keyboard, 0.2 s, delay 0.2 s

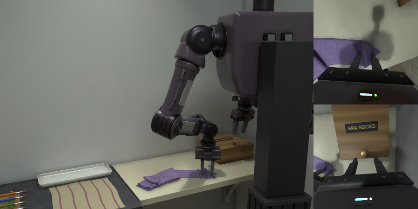R 408 445 1497, -10 97 22, 91 0 42, 50. L 225 586 1324, 1 100 6, 99 0 -12, 31. Base. Camera 601, 0 20 98, 100 1 0

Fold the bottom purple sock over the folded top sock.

L> a4 w1 x10
